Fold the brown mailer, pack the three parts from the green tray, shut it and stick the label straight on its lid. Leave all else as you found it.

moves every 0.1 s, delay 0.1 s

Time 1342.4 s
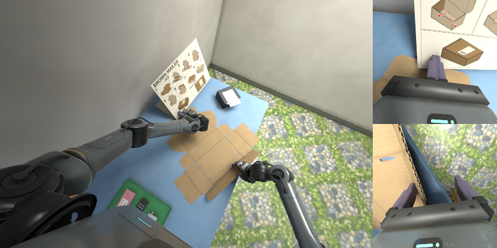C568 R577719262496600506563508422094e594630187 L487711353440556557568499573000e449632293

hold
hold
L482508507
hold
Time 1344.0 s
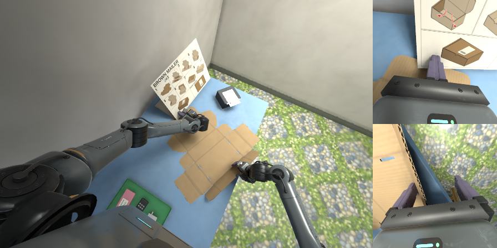C568 R577719262496600506563508422094e594630187 L487711353440556557568499573000e449632293

hold
hold
hold
hold
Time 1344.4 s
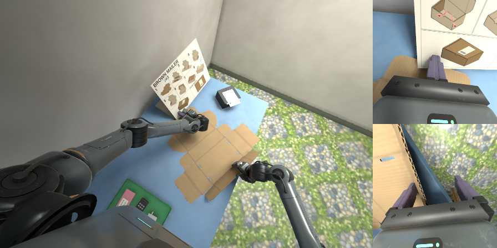C568 R577719262496600506563508422094e594630187 L487711354440556557568499573000e449632293

hold
hold
hold
hold
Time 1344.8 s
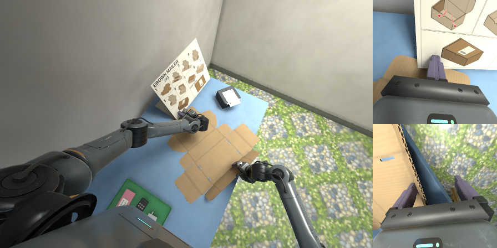C568 R577719262496600506563508422094e594630187 L487711354440556557568499573000e449632293

L481508507
hold
hold
hold
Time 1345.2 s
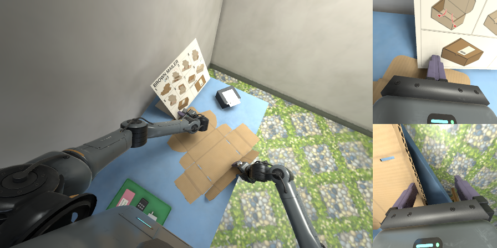C568 R577719262496600506563508422094e594630187 L487711354440556557568499573000e448632293

hold
hold
hold
hold
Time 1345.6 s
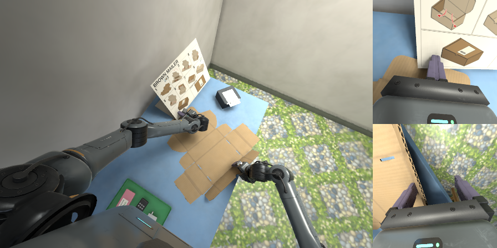C568 R577719262496600506563508422094e594630187 L487711354440556557568499573000e448632293

hold
L481509507
hold
hold
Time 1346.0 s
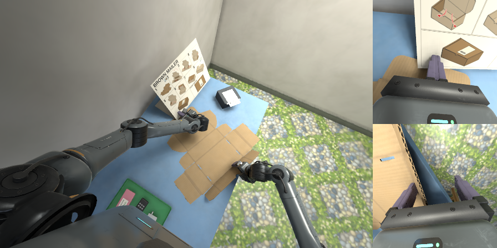C568 R577719262496600506563508422094e593630187 L487711354440556557568499573000e448632293

hold
hold
hold
hold
hold
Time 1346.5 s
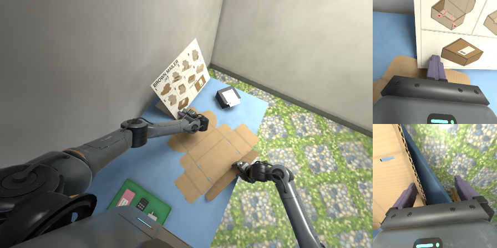C568 R577719262495600506563508422094e594630187 L487711354440556557568499573000e449632293

hold
L481509507
hold
hold
hold
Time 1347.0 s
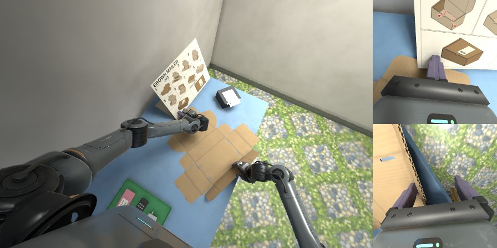C568 R577719262495600506563508422094e594630187 L487711354440556557568499573000e449632293

hold
hold
hold
hold
hold
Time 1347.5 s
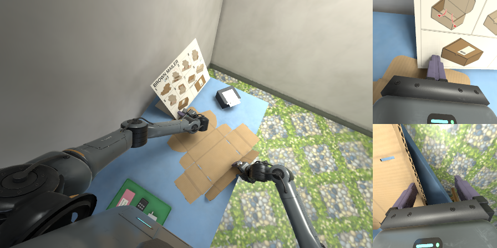C568 R577719262496600506563508422094e594630187 L487711354440556557568499573000e449632293

L481509507
hold
hold
hold
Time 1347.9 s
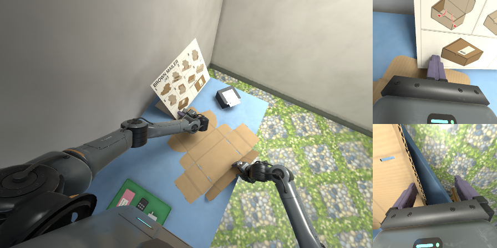C568 R577719262495600506563508422094e594630187 L487711354440556557568499573000e449632293

hold
hold
hold
hold
hold
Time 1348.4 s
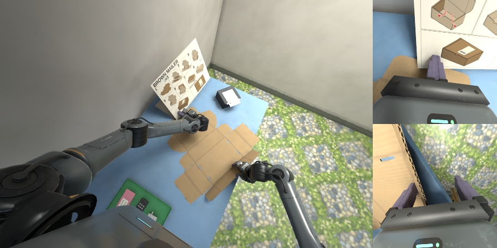C568 R577719262495600506563508422094e594630187 L487711354440556557568499573000e449632293

hold
L481509507
hold
hold
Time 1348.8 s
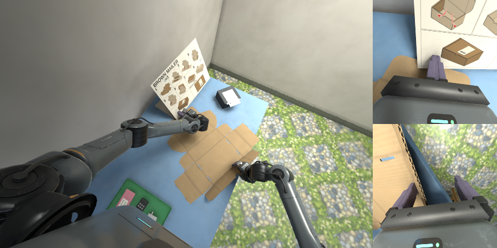C568 R577719262495600506563508422094e594630187 L487711354440556557568499573000e449632293

hold
hold
hold
L480509508
R513514480
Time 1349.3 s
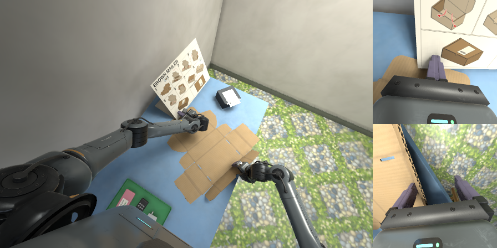C568 R577719262495600506563508422094e594630187 L487711354440556557568499573000e449632293

hold
L479509509
hold
R513514479
L478509510
R514513479
